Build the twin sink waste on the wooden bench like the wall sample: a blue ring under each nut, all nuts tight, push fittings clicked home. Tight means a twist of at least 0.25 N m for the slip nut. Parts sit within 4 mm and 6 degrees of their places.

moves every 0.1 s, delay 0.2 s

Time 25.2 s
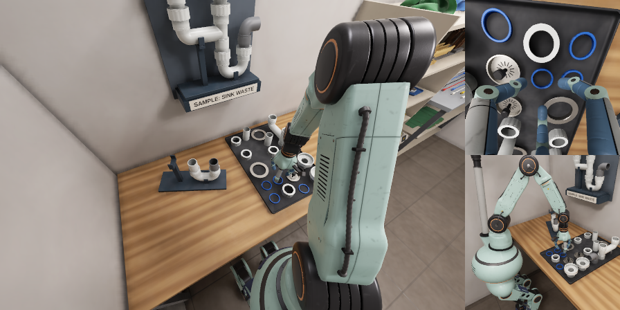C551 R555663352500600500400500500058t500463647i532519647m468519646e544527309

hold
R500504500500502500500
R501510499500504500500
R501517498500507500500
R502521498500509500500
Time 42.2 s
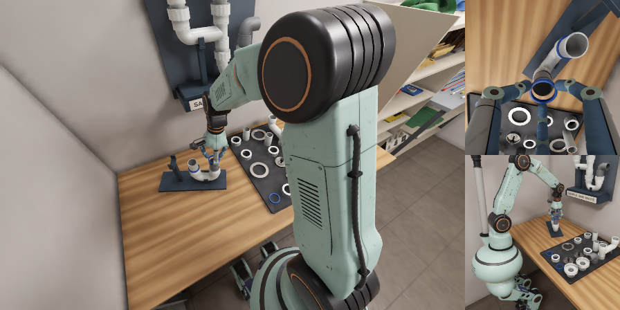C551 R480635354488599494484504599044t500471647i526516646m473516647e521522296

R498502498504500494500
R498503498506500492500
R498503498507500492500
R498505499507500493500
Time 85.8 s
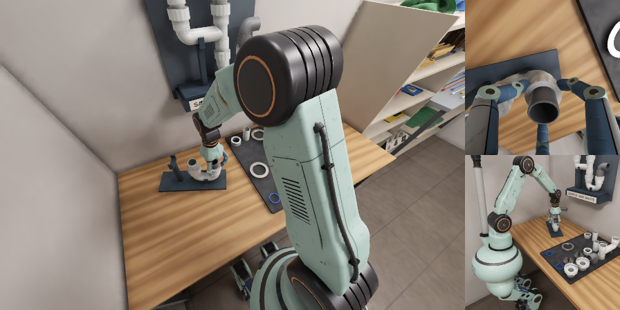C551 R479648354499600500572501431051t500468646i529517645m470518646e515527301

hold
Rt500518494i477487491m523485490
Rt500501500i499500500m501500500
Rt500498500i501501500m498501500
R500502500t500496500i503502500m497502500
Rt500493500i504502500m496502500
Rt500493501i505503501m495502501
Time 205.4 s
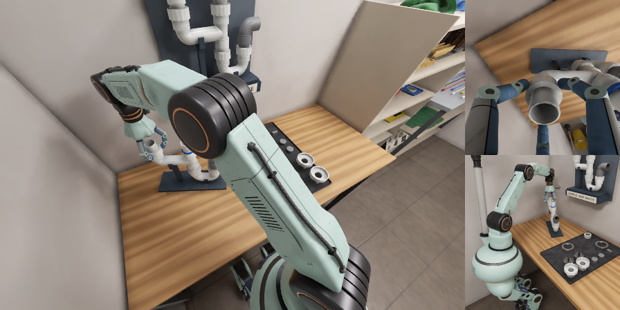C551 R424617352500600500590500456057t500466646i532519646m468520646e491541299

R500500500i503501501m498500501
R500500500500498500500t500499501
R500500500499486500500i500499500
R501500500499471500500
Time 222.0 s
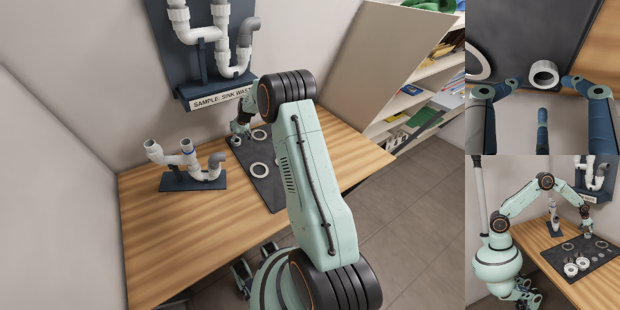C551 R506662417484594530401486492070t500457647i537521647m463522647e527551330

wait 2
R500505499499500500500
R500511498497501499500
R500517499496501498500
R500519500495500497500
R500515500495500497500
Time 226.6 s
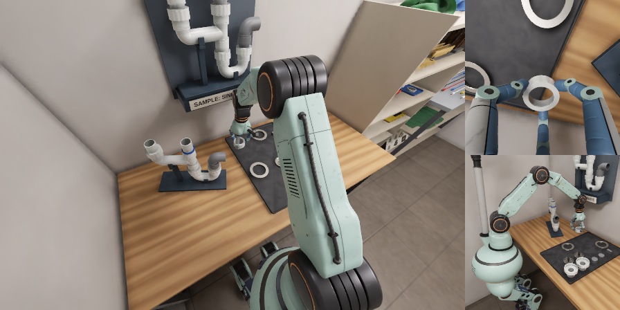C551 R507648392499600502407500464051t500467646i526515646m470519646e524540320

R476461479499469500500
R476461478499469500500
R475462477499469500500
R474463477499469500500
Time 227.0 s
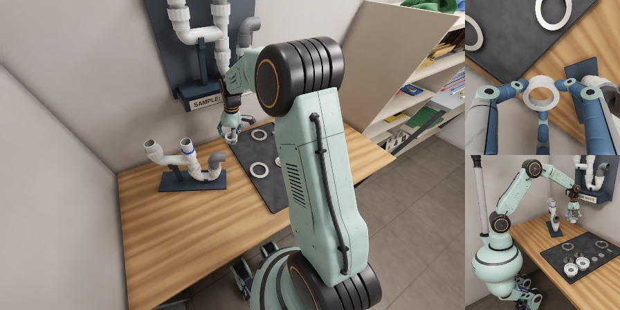C551 R496631383500600500434500425051t500467646i526515646m470519646e522531309

R474464477500469500500
R473465476500469500500
R472465475499469501500
R471468475499469501500i460478472m541473472
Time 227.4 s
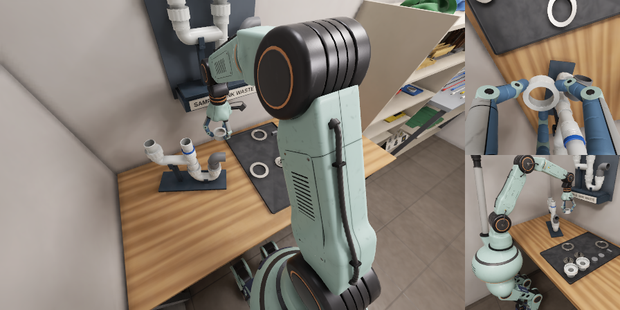C551 R484615372500600501475501403051t500467646i526515646m470519646e521524299

R470470474499469500500
R468472472499469500500
R467475470500469500500
R466483469500473500500
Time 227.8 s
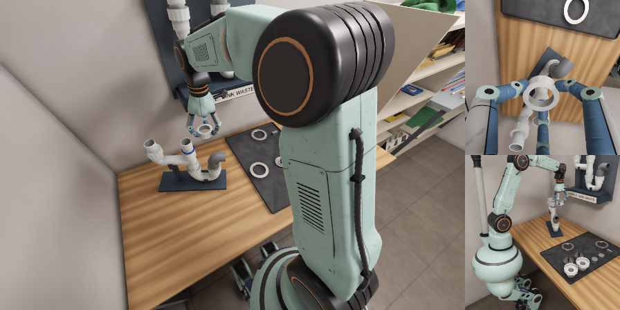C551 R471601361500600500522500403051t500467646i525516646m469519646e520521292

R465491469499479501500
R470498473499486501500
R480504482
R489505491500499500500
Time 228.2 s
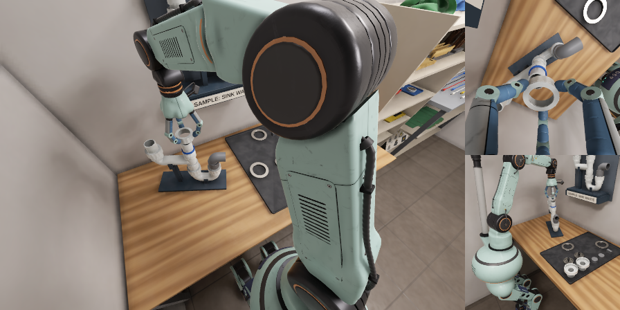C551 R457597348500600500553500415051t500467646i525516646m469519646e517520287

R496503497
hold
hold
hold
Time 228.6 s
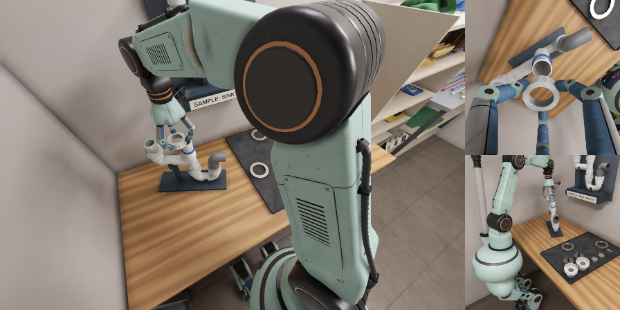C551 R454598346500600500554500416051t500467646i525516646m469519646e515520287

hold
R503500505
R506500511
R509502515
R509505516
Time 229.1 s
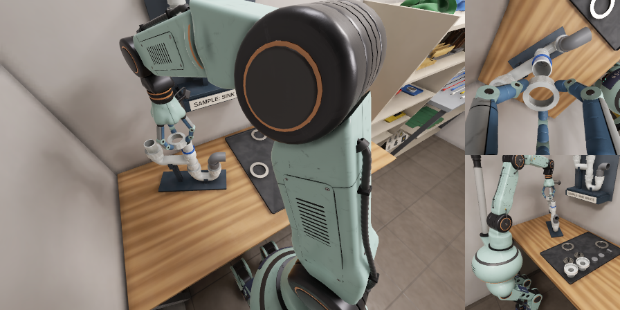C551 R455598347500600500554500416051t500467646i525516646m469519646e515520288

R506507511
R503507505
R501507501
R500507500
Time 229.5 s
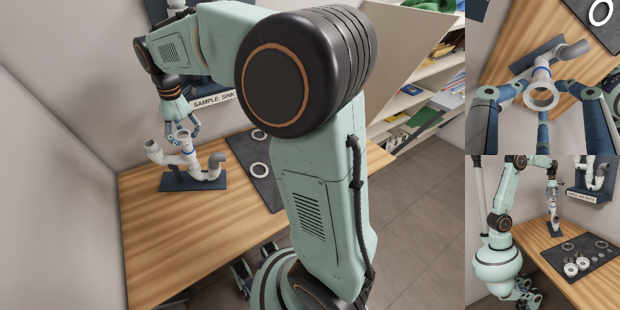C551 R458600352500600500554500416051t500467646i525516646m469519646e515521290

R500507500
R500507500
R500508500
R500510500
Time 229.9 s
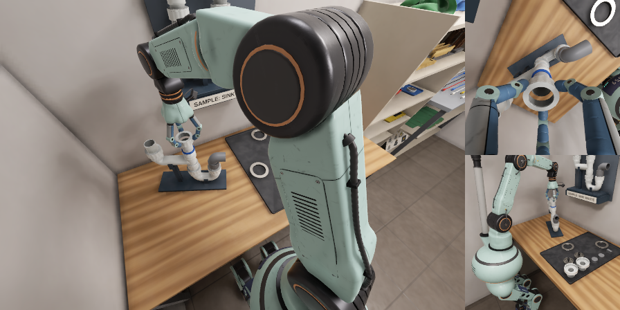C551 R458603353500600500554500416051t500467646i525516646m469519646e515522291

R500514500
R500518500
R500520500
R500520500
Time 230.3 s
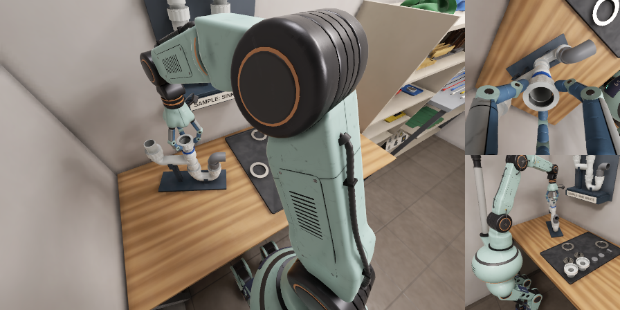C551 R458609353500600500554500416051t500467646i525516646m469519646e514523292

R500516500
R500511500
R500506500
hold
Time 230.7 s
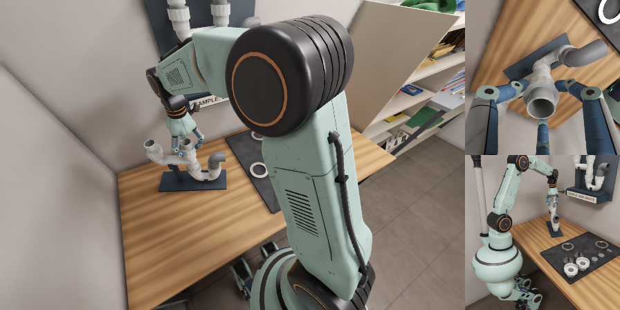C551 R458616353500600500554500416051t500467646i526516646m469519646e513524293

hold
R500503499500514500500
R500503498500530500500
R500503498500545500500
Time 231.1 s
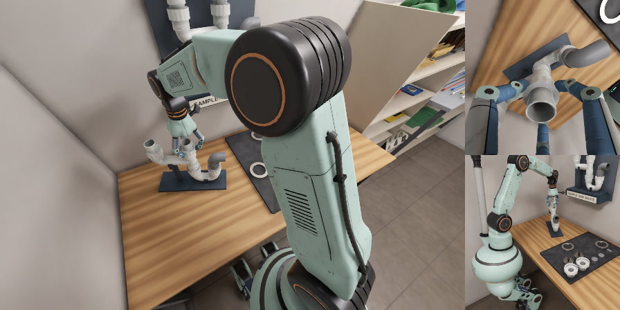C551 R458616353500600500552500414050t500467646i526515645m469519646e513524293

R499503498500555499500
R499503498499559499500
R498503498500560500500
R498503498500561500500
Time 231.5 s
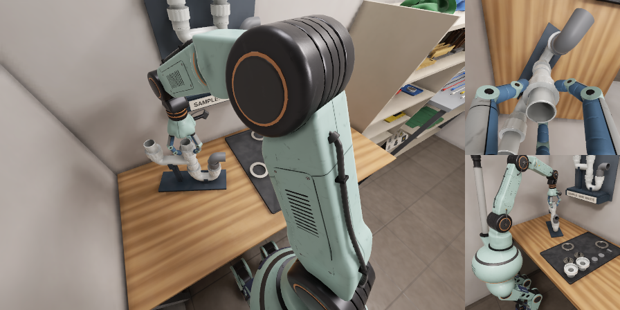C551 R458617352500600500485500401050t500466646i526515645m469519646e513524293

R498503498500560499500
R497502499499561499500
R497502500500561500500
R497502500500560500500
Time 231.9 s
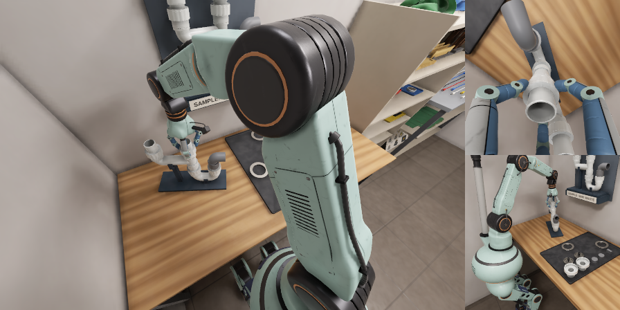C551 R457617352500600500413500450050t500466646i526515645m469519646e512524293

R497502501500560499500
R497502501499560499500
R498502502500560500500
R498502502500560500500
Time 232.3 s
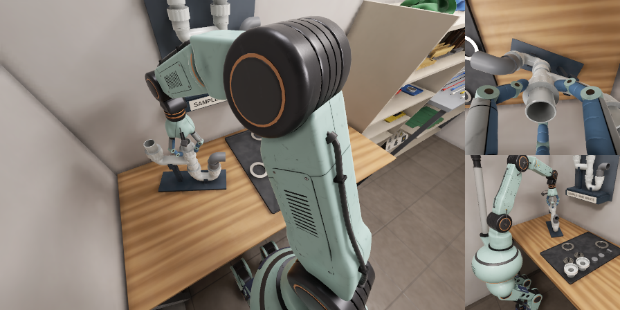C551 R456617352500600500407500537050t500466646i526515645m469519646e512524293

R499502502500561500500i460480472
R499502502500560499500
R500502502500560499500
R500502502500561500500
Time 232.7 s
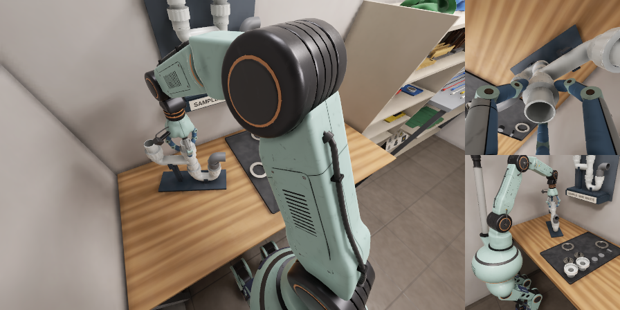C551 R456617352500600500471500596050t500466646i526515645m469519646e511524294

R501501502500561500500
R501501502500561500500
R502501501500560500500
R502501501500560500500
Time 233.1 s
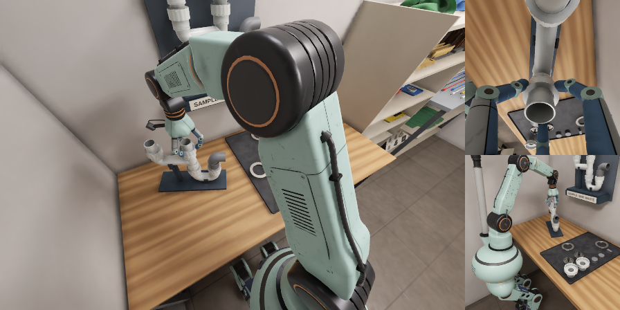C551 R456617353500600500557500582050t500466646i525515645m469519646e511525294

R502501500500561500500
R502501500500560499500
R502501499500558499500
R501501499500550500500
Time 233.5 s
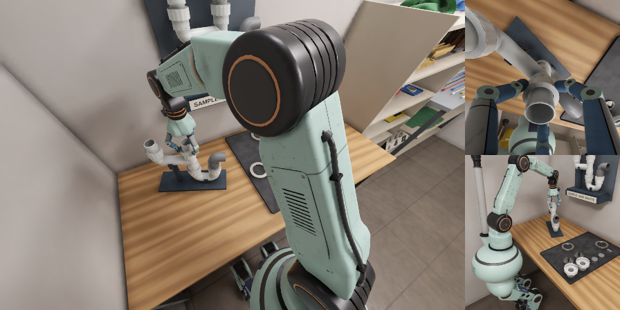C551 R457617353500600500600500507050t500466646i525515645m469519646e512524294

R501501499500539500500
R500501499500522500500
hold
hold
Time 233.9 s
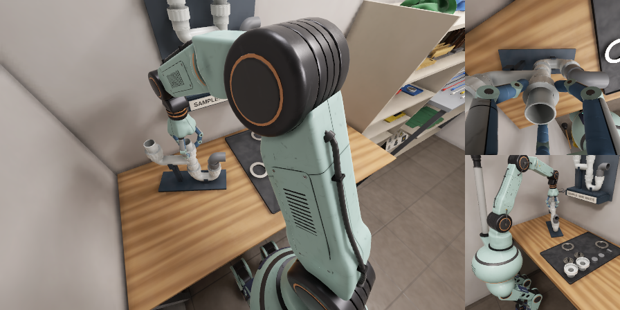C551 R458617353499600500583500444050t500466646i525516645m469519646e512524294

R500501500500500499500t500526490i468483482m533479482
Rt500509497i488494496m513492496
Rt500499500i501500500m499500500
Rt500497500i502501500m498501500
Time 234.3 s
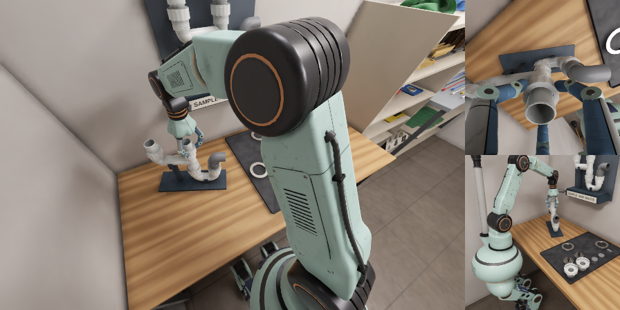C551 R458617353500600500581500442051t500466646i525516645m469519646e512524294

Rt500496500i504502500m496502500
Rt500494500i509505500m496502500
Ri509505501m496502501
Rt500498501i506503501m499500501
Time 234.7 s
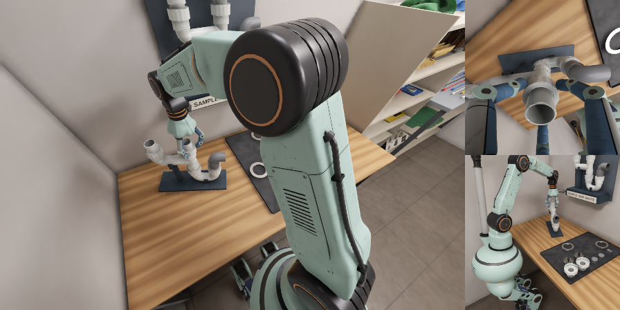C551 R458617353500600500581500442061t500461646i530518646m465521646e512524294

R500499500500497500500
R499499499500485500500m501499500
R498500499500471501500
R497500499500456501500
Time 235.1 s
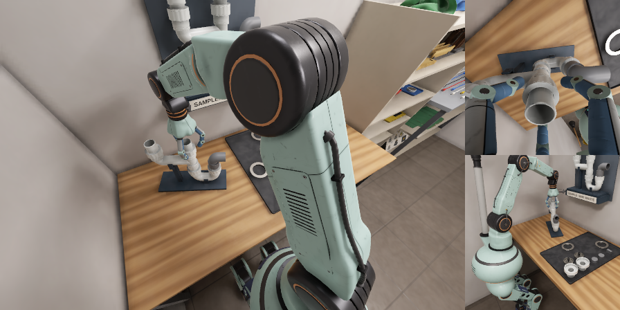C551 R458617353500600500587500450068t500459647i536521647m464521647e512524294

R498500499500446500500
R499500499500442500500
R499500500499441500500
R500500500499441500500
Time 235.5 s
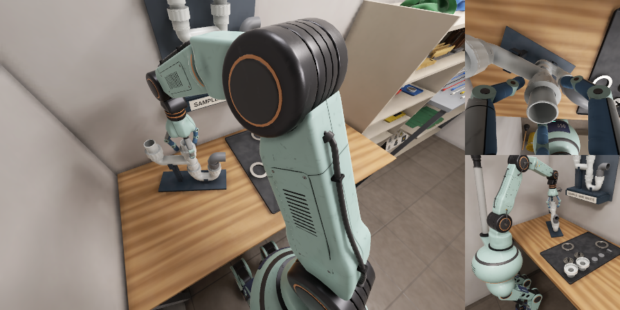C551 R457617352500600500597500523067t500459647i536521647m464521647e512524293

R500500500500441501500
R500500499500440501500
R500500499500441500500
R500500500500440500500
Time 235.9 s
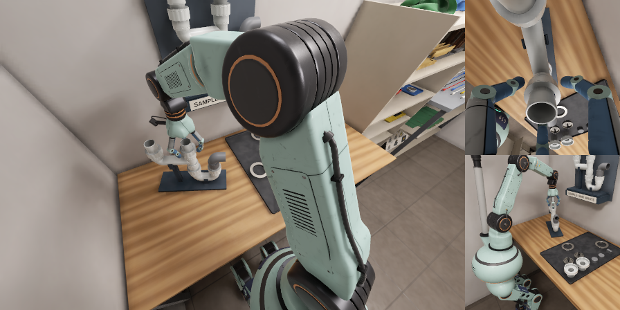C551 R457617352500600500543500590067t500459647i536521647m464521647e512524293

R500500500499441500500
R501500499499440500500
R501500500500440501500
R500500500500441501500
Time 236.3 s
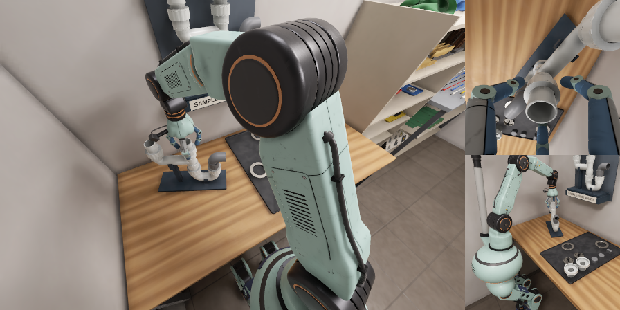C551 R457617352500600500456500590067t500459647i536521647m464521647e512524293

R500500500500441500500
R500501500500441500500
R501500500499440500500
R501500500499440500500
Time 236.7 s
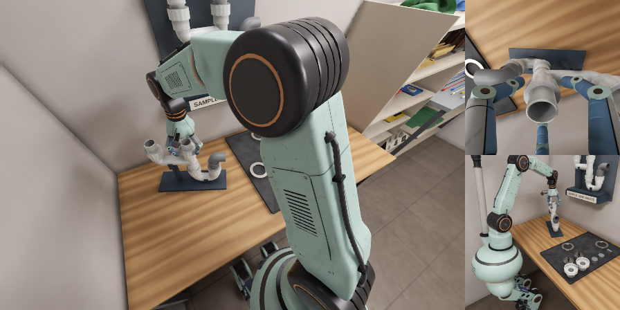C551 R457617352500600500403500523067t500459647i536521647m464521647e512524293

R500500501500441500500
R500500501500441501500
R500500500500440501500
R500500500500441500500
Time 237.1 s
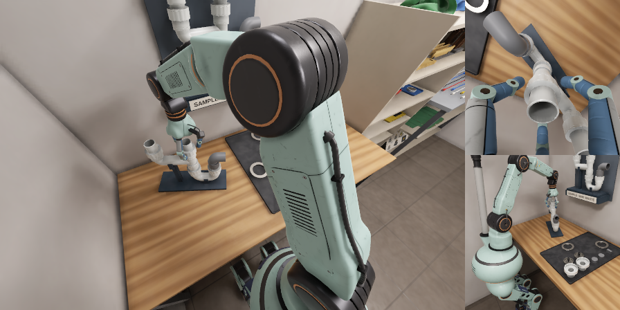C551 R457617352500600500422500438067t500459647i536521647m464521647e512524294

R500500500500441500500
R500500501500440501500
R500500501500442501500
R500500500500451500500
